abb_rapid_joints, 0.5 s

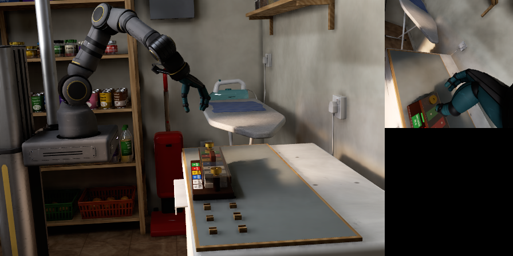R joints -19 26 -66 106 67 66 -100, 457 -164 202, 0 0 -100, 89 45 0, 40, tips 12 13 105, 20 66 105, 6 65 105. Torso joints 591. Base. Camera 381 -1556 399, 5 98 -18, 100 -5 -4
MoveAbsJ [-19.1,25.7,-65.5,105.9,66.7,65.9,-99.9], vmax, fine, tool0;
g_MoveTo 39.8;
Set_thumb [12.2,13.1,104.6];
Set_index [20.3,65.6,105.0];
Set_middle [5.8,65.4,105.4];
Set_torso [590.8];
Set_base [0.0,0.0,0.0];

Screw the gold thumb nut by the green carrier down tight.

Stop;
